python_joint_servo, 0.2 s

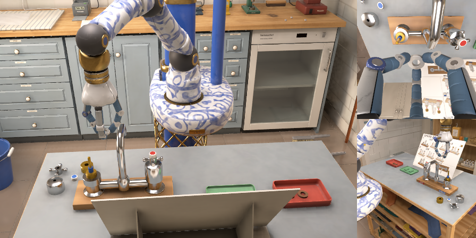R joints 36 35 14 65 -8 81 -82, 547 -251 1079, 1 0 -100, 50 86 1, 24, tips 0 -20 146, 17 10 145, -17 10 146. Torso joints 531. Base. Camera 1412 -102 1616, -86 5 -51, 6 100 -1
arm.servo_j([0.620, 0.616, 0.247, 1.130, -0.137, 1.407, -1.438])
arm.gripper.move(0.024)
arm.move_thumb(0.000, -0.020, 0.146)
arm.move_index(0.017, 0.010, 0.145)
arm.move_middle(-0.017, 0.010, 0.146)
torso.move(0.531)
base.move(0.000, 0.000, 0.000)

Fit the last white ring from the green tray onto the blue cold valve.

arm.servo_j([0.664, 0.675, 0.233, 1.084, -0.145, 1.391, -1.497])
arm.gripper.move(0.010)
arm.move_thumb(0.000, -0.013, 0.143)
arm.move_index(0.010, 0.004, 0.142)
arm.move_middle(-0.009, 0.005, 0.142)
